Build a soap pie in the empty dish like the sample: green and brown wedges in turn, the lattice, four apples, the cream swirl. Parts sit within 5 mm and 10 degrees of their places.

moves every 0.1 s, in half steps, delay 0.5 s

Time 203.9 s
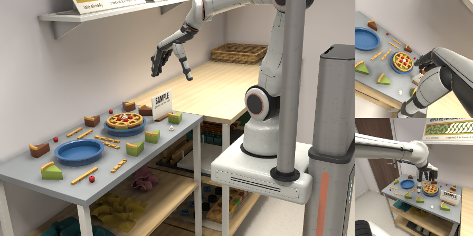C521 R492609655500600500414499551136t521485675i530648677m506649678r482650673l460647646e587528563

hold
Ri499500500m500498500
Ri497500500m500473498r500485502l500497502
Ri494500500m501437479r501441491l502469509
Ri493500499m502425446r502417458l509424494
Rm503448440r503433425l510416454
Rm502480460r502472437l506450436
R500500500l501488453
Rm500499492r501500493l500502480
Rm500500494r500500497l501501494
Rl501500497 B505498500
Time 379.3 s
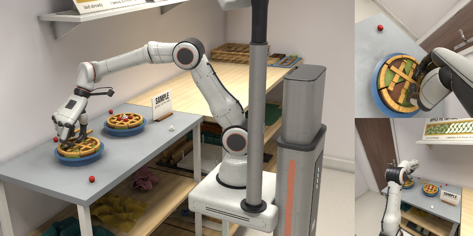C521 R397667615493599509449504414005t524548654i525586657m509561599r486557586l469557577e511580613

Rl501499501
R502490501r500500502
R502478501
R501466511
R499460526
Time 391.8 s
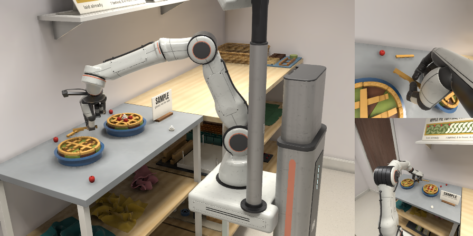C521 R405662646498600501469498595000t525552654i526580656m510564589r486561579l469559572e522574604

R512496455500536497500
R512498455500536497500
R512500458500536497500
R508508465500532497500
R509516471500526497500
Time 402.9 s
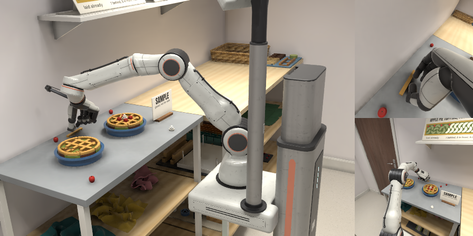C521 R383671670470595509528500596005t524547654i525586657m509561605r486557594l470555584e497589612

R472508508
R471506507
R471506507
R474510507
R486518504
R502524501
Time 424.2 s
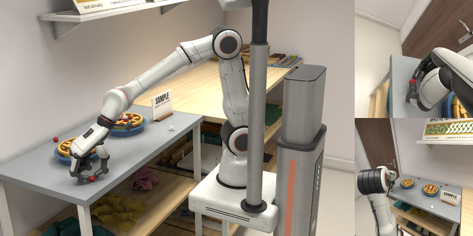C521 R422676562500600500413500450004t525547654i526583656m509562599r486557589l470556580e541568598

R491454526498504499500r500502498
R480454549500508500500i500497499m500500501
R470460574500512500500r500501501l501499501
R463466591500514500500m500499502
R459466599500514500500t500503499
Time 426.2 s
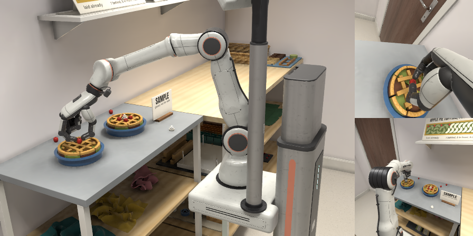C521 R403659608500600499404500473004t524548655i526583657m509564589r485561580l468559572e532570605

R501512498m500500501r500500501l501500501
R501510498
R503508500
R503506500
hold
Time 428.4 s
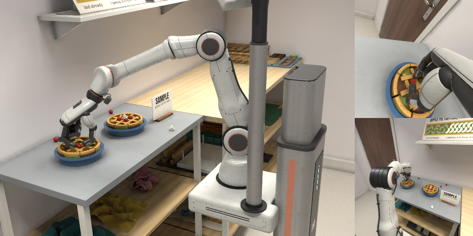C521 R403665608500600500404500473008t524545655i525585656m509563594r486560584l469558576e530571605

Ri500499501r500501502
hold
Ri500498501
R502492501i500498500l500500501
R502478501i500498500
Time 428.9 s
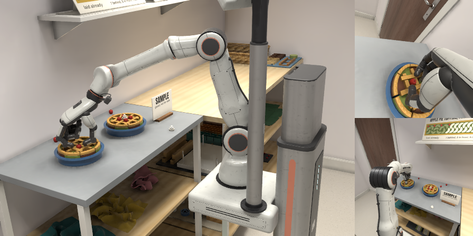C521 R403665607500600500404500473015t524542655i524594656m509561604r486556591l470555582e531571605

R504464511500504500500
R505460528498514499500
R506468549497524500500
R507488566496530499500
R510500576496536499500
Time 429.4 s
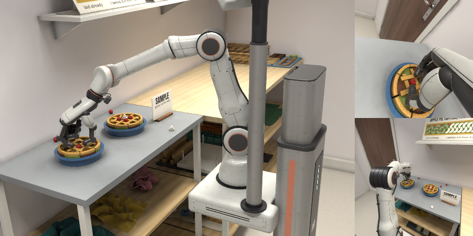C521 R402664607500600500404500473014t524542655i524593657m509562605r486557593l470555584e531571605

R509504580496538499500
R509502583497538500500
R507502582499538502500
R509502580499538502500
R510502581499540502500
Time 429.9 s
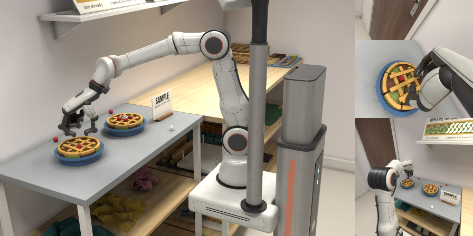C521 R403657617500600498401500489013t524542655i524592657m509562605r486557594l470555585e534570605

R510504581499538502500
R510504581499538502500
R509504580499538502500
R509502580499540502500
R510502581499540502500
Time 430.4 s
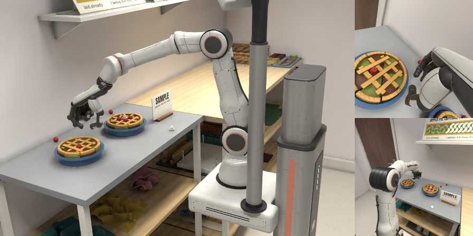C521 R405658639498600493403500525013t524542655i524592657m509562605r486557594l470555585e535570607

R511502580500538503500
R509504580500538503500
R509504580500538503500
R509504580500538503500
R510502579500540503500
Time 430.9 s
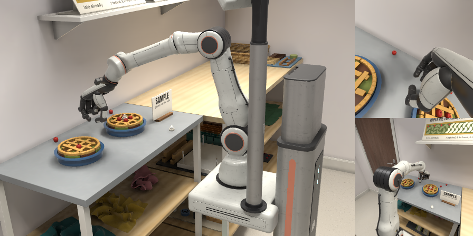C521 R407660661494599490419500558013t524542655i524592657m509562605r486557594l470555585e533571611

R510504579500540503500
R510506579502538504500
R510508579502538504500
R510508579502540504500
R508510577502540504500
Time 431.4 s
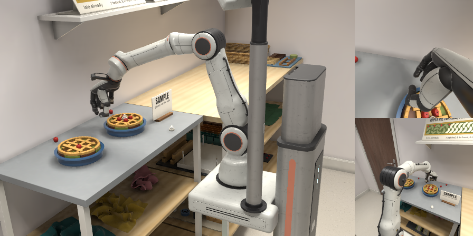C521 R409661682487599491444501583013t524542655i524592657m509562605r486557594l470555585e528573615

R508512577503538503500
R508512577503538503500
R508512575502538504500
R508510569502536504500
R505510559503530503500
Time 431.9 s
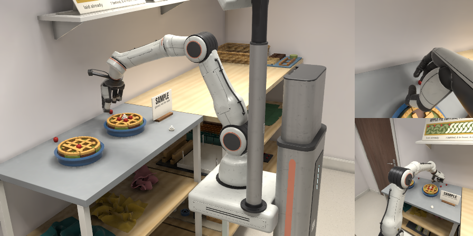C521 R411663704481598495478501598013t524542655i524592657m509562605r486557594l470555585e521577622

R505508544503522503500
R506504531502516501500
R503500518503510500500
hold
hold
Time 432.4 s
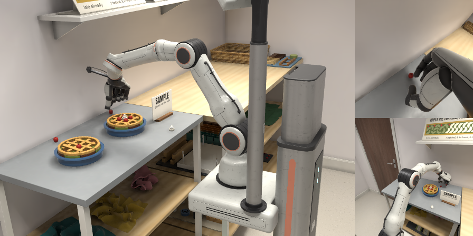C521 R413666725476597502513501599013t524542655i524592657m509562605r486557594l470555585e512585631

R501498498500500500500
hold
hold
R497508503t500498500i500501500
R495518506
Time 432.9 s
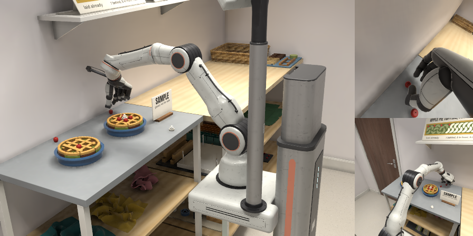C521 R414667733476597507526500597013t524542655i524592657m509562605r486557594l470555585e507589635

R495524506
R496524505
R497522503
R500522500
R501516498
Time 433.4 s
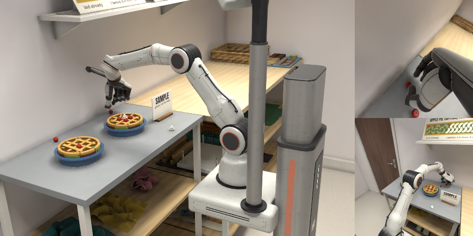C521 R413669734476597507526500597014t524541655i524592657m509562605r486557594l470555585e507590635

R503510500
hold
hold
R501498498
hold
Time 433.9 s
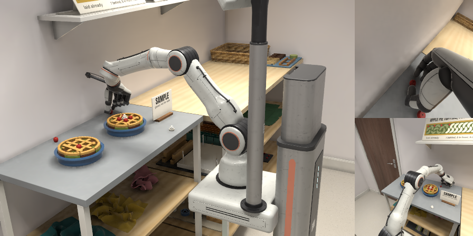C521 R412675735476597507526500597016t524540655i524593657m509562605r486557594l470555585e505592637

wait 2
Rt501506500i501494500
hold
Rt500505500i500494500
Ri500494500
Ri501494500
Rt500497500i500499499
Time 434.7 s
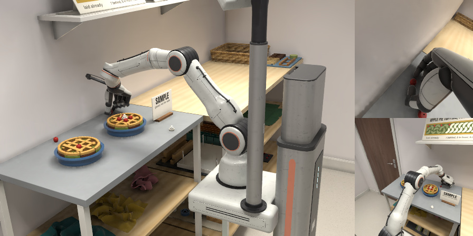C521 R412677735476597507526500597015t524541655i524593657m509562605r486557594l470555585e505592637

Rt500500499i500498498r500500499l500501499
Rt501504497i501497497m500500496r500500496l501501497
Rt501505497i501495497l501501496
Rm500500495r500500496l501501496
Rt500505499i500494498m500500495r500500496l501501496
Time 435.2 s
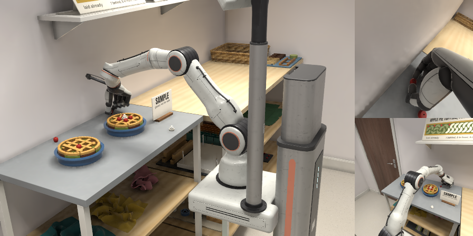C521 R412677735476597507526500597006t524546655i526584658m509562605r486557594l470555585e505592637

Rr500501496l501501497
Rm500500496r500501496l500501497
Ri501495498m500500496r500501496l500501497
hold
R501490498m500500496r500501496l500501497
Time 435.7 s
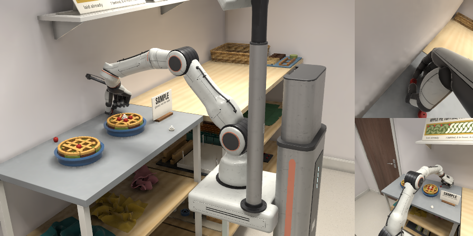C521 R412677735476597507526500597005t525546653i526583655m509562600r486557589l470557580e505592637

R501478498
R500466487m500501497r499501497l500501498
R497460469500496500500
R495464441500492500500m500502498r499502499
R491474414500490500500
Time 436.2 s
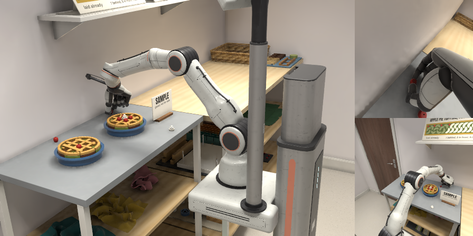C521 R412677735476597507526500597005t524546654i526582656m509562593r486558583l470558575e505592637

R488484396500488500500
R488488393498486499500
R487488390498486499500
R487488390498486499500
R487486390498486499500
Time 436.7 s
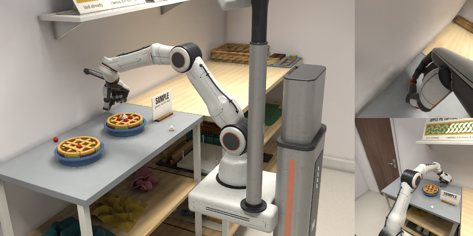C521 R411668725475597506522500597006t524546654i526582656m509564589r485560580l469559573e508588633

R487486390497486500500
R489488389497486500500
R489488389498486499500
R487488390497486497500
R486488389496486499500
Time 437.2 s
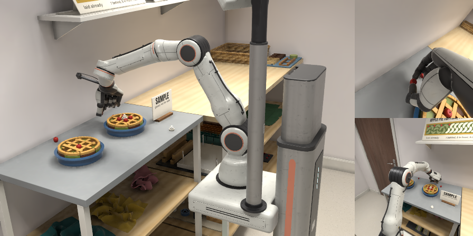C521 R407665696475597504510498599006t524546654i526582656m509564589r485561580l469559573e515579620

R486488389497486500500
R487486390497486500500
R489488392498486499500
R487488390498484499500
R487490390497486500500
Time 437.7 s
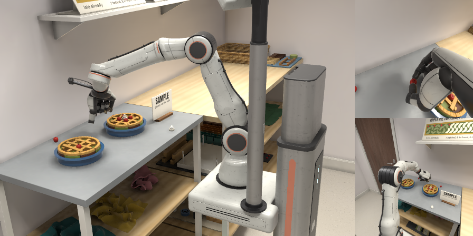C521 R403662666475597501498499600006t524546654i526582656m509564589r485561580l469559573e521574609

R488494393497486500500
R489500404497486500500
R490504419496488499500
R493506437496492499500
R496504455498494499500
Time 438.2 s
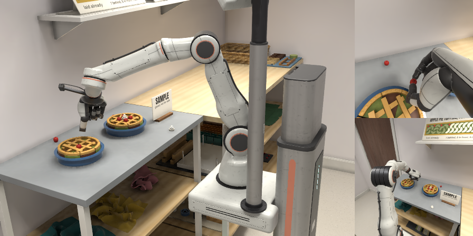C521 R399659636475597498485498599006t524546654i526582656m509564589r485561580l469559573e525573602

R498502475
R501500490
hold
R503498503497498500500
hold
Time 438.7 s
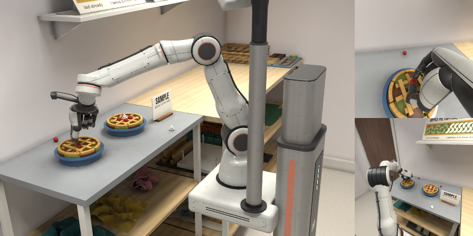C521 R396660613476597495476499597006t524546654i526582656m509564589r485561580l469559573e524573597

hold
R500506500
R497516500500498503500
R497518500
R499514502500500500500
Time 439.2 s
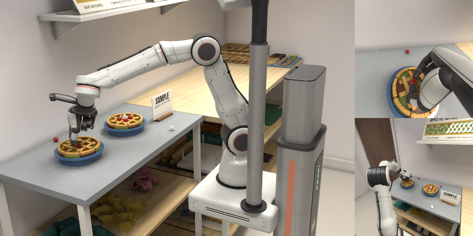C521 R396660611476597494474500597006t524546654i526582656m509564589r485561580l469559573e523573597

R502510501
R503508503
R504502501
hold
hold
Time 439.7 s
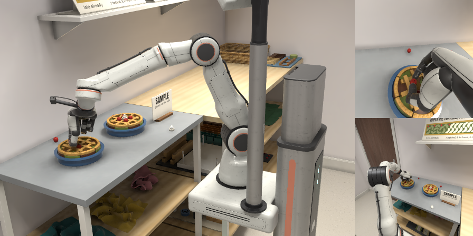C521 R395663611476597493473500596006t524546654i526582656m509564589r485561580l469559573e523573597

hold
Rt501503499i501497499
Rt500499500i500499500
Ri500501500
Rt500498500i500502500
Rt500498500i500503500
Rt500497500i499503500
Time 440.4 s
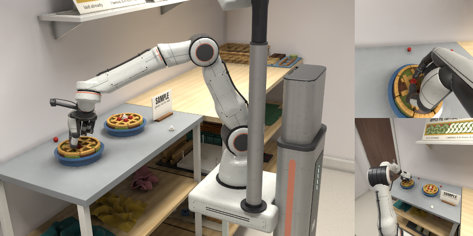C521 R395665611476597493473500596006t524546654i526582656m509564589r485561580l469559573e522574597

Rt500497500i499506500m500498506r500500504l501498503
Rt500499500m500497510r500499506l500498504
Rm500497511r501495507l501497508
Rm499500509r500498507l500499505
Rm499501506r500499507l500500504
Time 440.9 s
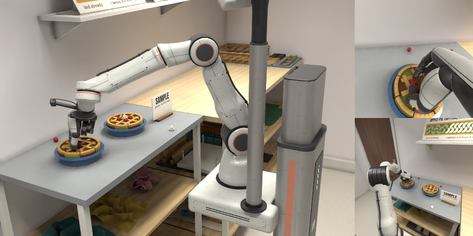C521 R395665611476597493473500596009t524544654i526585657m509564589r485561580l469559573e522574596

Rl501500502
Rm500501502r500500503l501500502
Rl501500502
Rm500500501r500500501l500500502
R502490501
